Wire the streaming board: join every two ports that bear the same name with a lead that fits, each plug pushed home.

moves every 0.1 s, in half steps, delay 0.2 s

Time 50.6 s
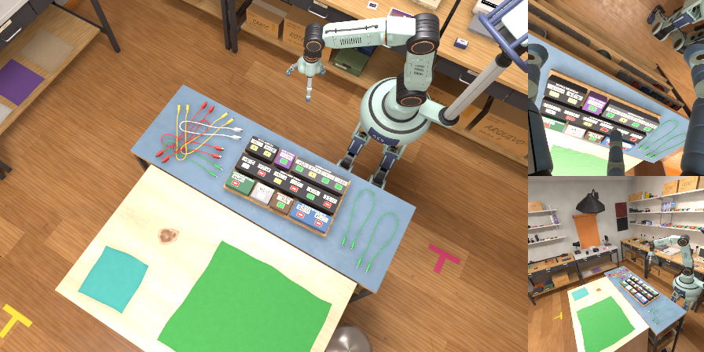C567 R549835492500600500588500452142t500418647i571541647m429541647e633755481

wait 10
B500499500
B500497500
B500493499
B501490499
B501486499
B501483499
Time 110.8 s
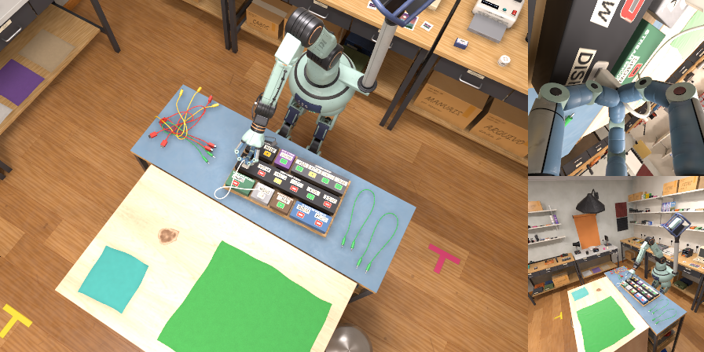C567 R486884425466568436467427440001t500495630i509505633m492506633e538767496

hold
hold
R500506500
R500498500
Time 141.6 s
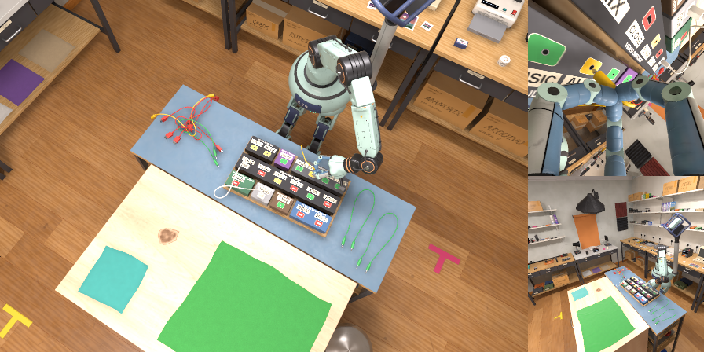C567 R558880415426566514436425516000t500493631i508503635m492502635e582783467

R497506502
R498508501
R500510500
R502512499
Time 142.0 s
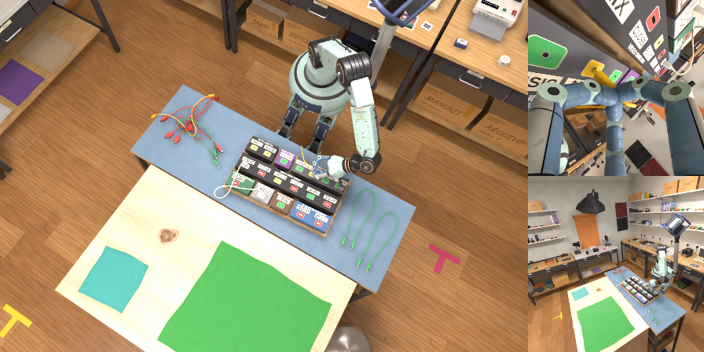C567 R558882415426566514436425516000t500494631i508503635m492503635e582783467

R502516499
R502518499
R500520500
R500522500i469483464
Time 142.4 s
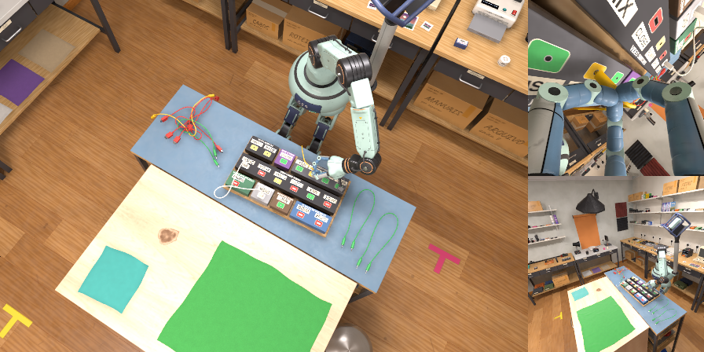C567 R558883415426565514437424516000t500494630i508504635m492503635e582784466

R500518500
Rt500518484
hold
Rm532482463
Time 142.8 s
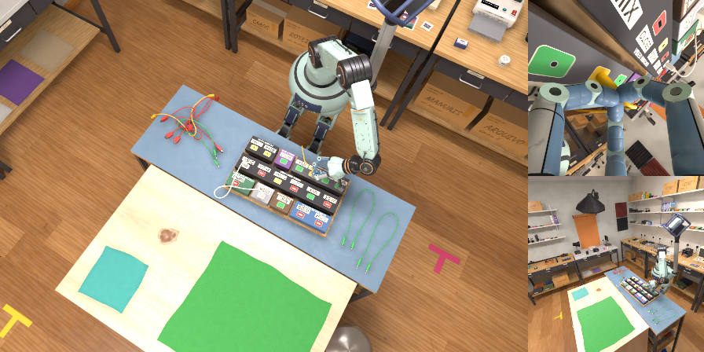C567 R558884415425565514437424516000t500495630i508504635m492504635e583785465

Ri469482463
hold
hold
hold
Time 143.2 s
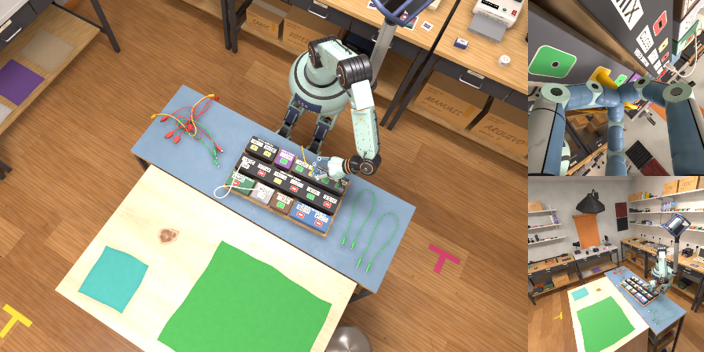C567 R558884415425565514437424516000t500496630i508505635m492505635e583785465

hold
hold
hold
hold
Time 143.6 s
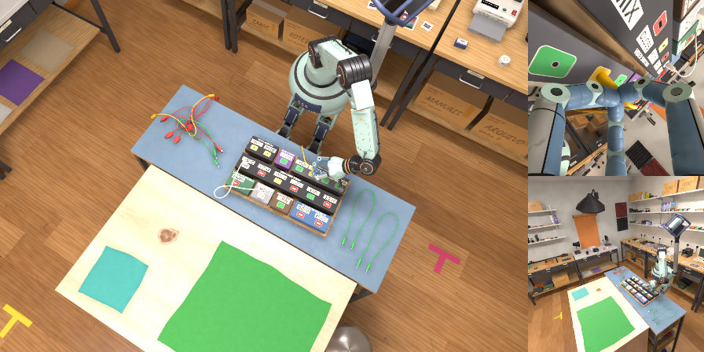C567 R558884415425565514437424516000t500496630i508505635m492505635e583785465

hold
hold
R498506501
R498498501i469482464m531482464
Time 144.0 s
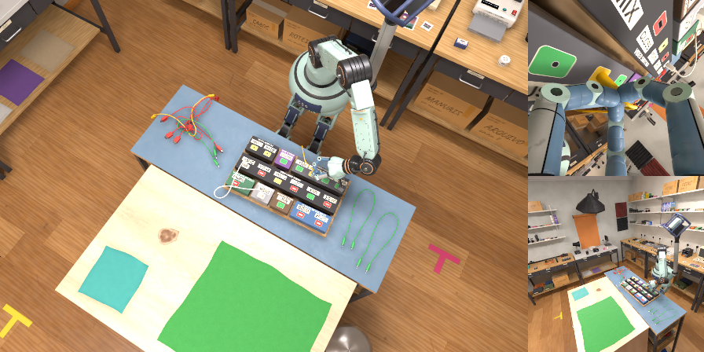C567 R558884415425565514437424516000t500496630i508505635m492505635e583785465

R500496500t500512489i476486474m525486474
R502494499t500502497i489494489m511494489
R504492499t500487501i507505496m493506496
R507488499t500486501i510508497m490508497
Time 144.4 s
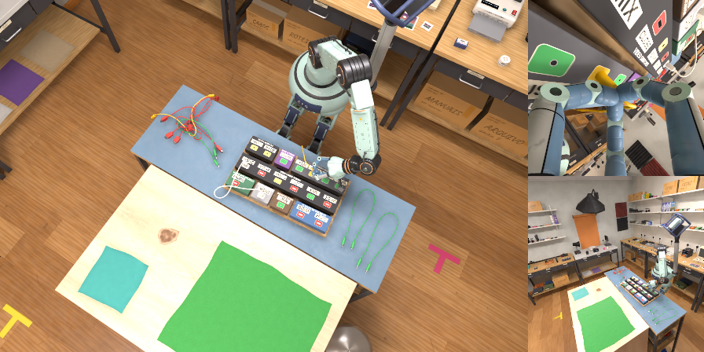C567 R558884415426566514436425516000t500494631i508503635m492503635e583785466

R513484497t500488502i511509498m489509498
R518480496t500495501i506504501m494504501
R525468496
R530454497i499499501m501500501
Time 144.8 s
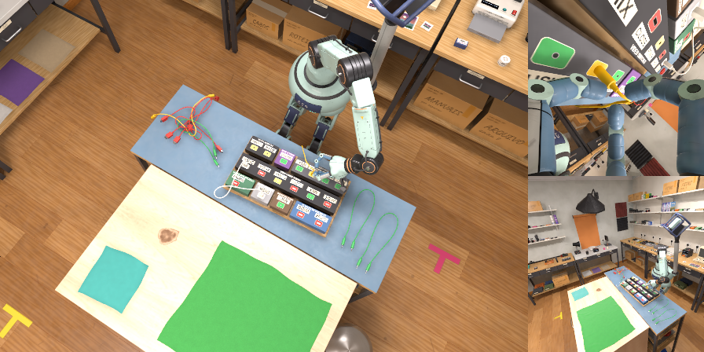C567 R560881415426566514436425516024t500480632i517510631m483510631e583784467

R528442506498498501500
R518434524497498500500m501499500
R507434548504500502500
R498438562508502504500
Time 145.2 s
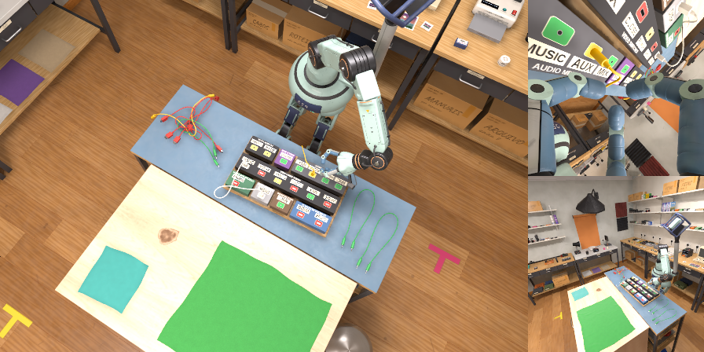C567 R566871415426566512436425516024t500480633i517510632m483510632e585780470

R497442548504502502500
R498446527497502500500
R497466510
hold
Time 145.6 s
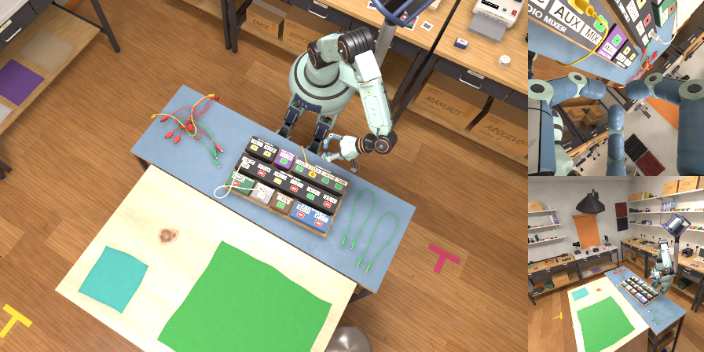C567 R566857426425565514437424514024t500480633i517510632m483510632e582770481

hold
R500502500500500500500
hold
R500498500t500494500i506503500m494503500
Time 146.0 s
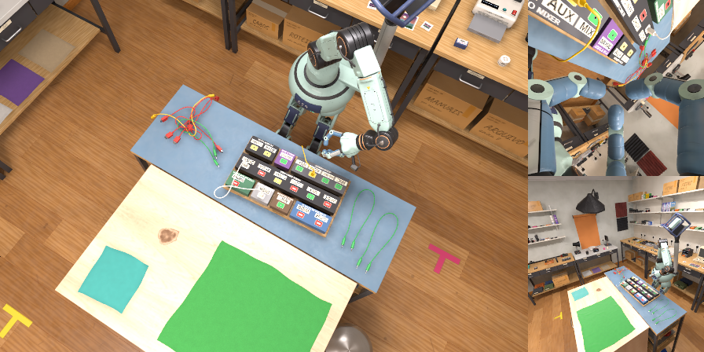C567 R566854427425565514437424515024t500480633i517510632m483510632e581768484

R497484500503504498500t500487501i512507501m488507501
R494472499509506493500
R489474499520510490500i507504501m493504501
R483486498527512486500
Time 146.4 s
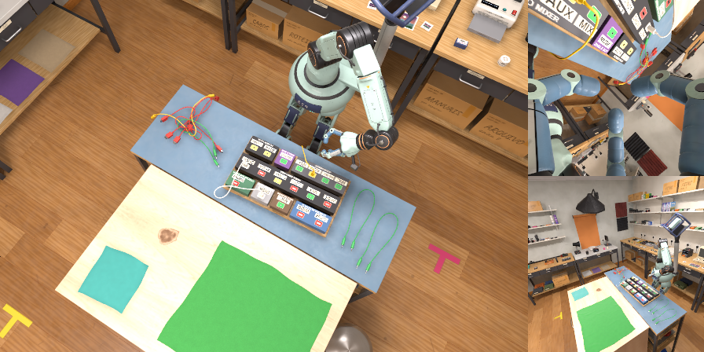C567 R565853427426566515436424516035t500474633i522512633m478512633e581768484

R482496496528510481500
R480502498526508477500
R480508500522504473500
R481512502517500469500
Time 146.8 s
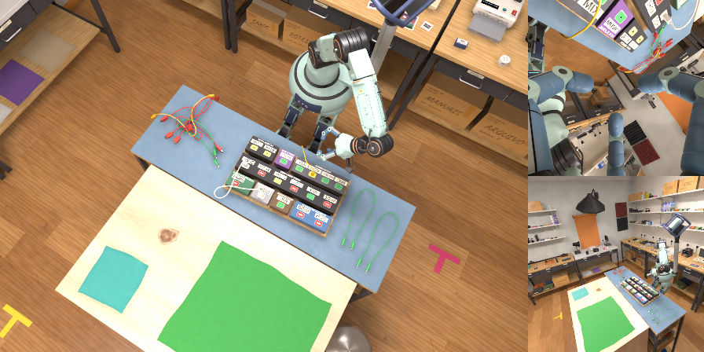C567 R562849427437570533428431507050t500467634i529516634m471516634e578770481

R480514500513498467500
R480516500508496465500
R480518500500494464500
R481520502496492465500
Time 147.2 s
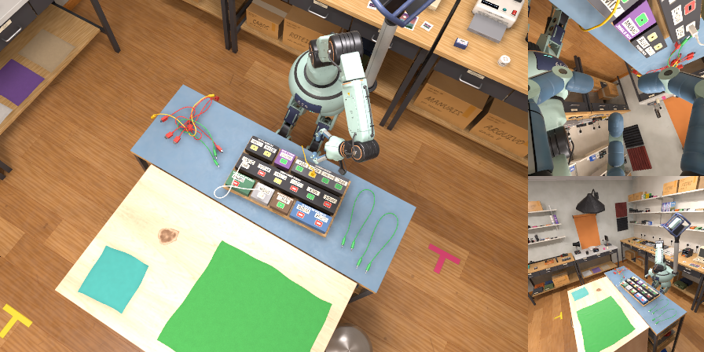C567 R558852427454578542414449499050t500467634i529516634m471516634e573771479

R481520505491492466500
R482522504487492467500
R482524504484490470500
R482528504479490473500
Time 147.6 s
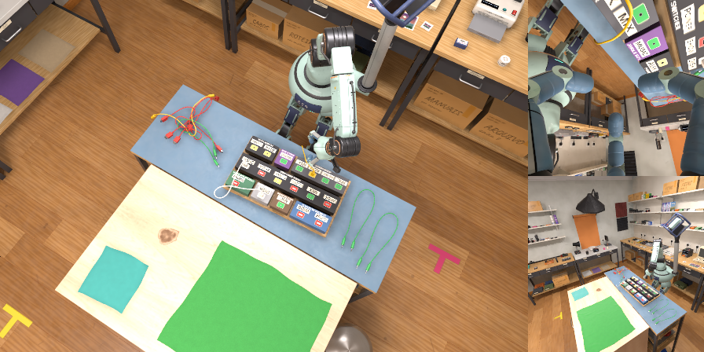C567 R555857428473589537404473495050t500467634i529516634m471516634e567768483

R484530505475490474500
R484532505472490477500
R485538504470492481500
R487544505469494483500
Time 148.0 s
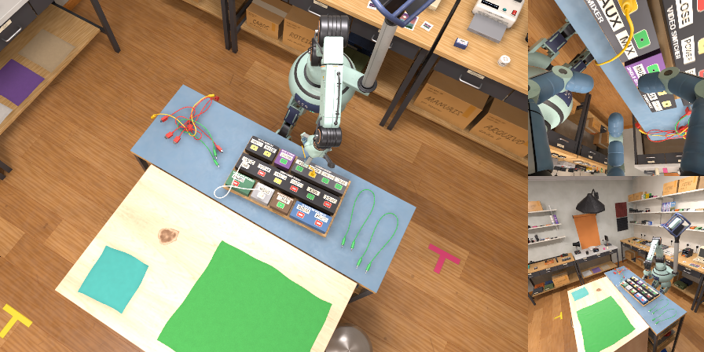C567 R552864428490597520401492490050t500467634i529516634m471516634e562764490

R491544505479494489500
R494544502487496493500
R497560500
R498572501
